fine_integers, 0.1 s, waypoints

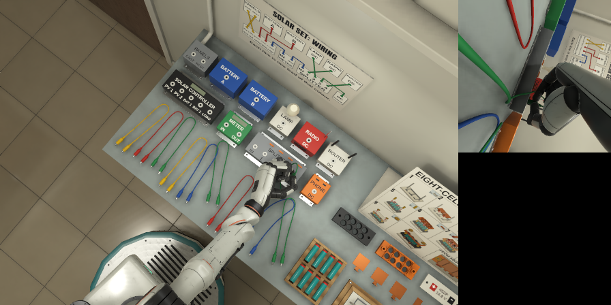R 767 -14 53, 80 -49 -34, 52 85 1, 0, tips 23 54 154, 26 79 156, 9 63 94, -14 59 83, -31 57 76. Base. Camera 496 43 1404, 12 11 -99, 72 -70 1
76738,-1353,5275,5316,18651,-3593,0,2292,5393,15423,2602,7853,15640,939,6275,9378,-1444,5859,8281,-3066,5726,7568,0,0,0

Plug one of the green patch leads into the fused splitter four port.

76693,-1278,5111,5318,18647,-3596,374,2446,4523,15570,2493,8800,15637,934,6275,9821,-1381,5751,9151,-3023,5675,7904,6,-42,1
